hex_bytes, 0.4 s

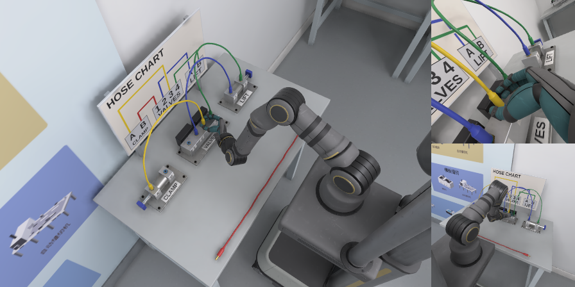R -114 1074 728, -88 22 42, 45 7 89, 25, tips 12 21 104, 20 58 105, 5 58 105. Base. Camera 1152, -6 86 50, 100 7 0

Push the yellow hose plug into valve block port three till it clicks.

85B7F27F079A4B27E7B13800800800800800800800800800800800800
